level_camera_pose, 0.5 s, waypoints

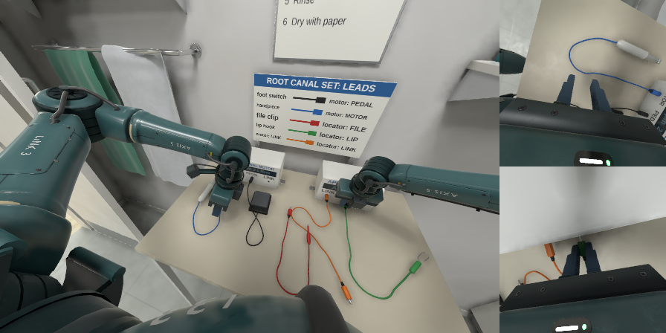R 332 460 367, 11 95 30, 94 -1 -33, 12. L -93 400 308, -31 95 6, 17 -1 99, 30. Base. Camera 1354, 0 63 78, 100 0 0
R583615342511595530594499467012 L477600327469595506517499599030 B500500500

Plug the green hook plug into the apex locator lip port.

R585615346512594532594499467000
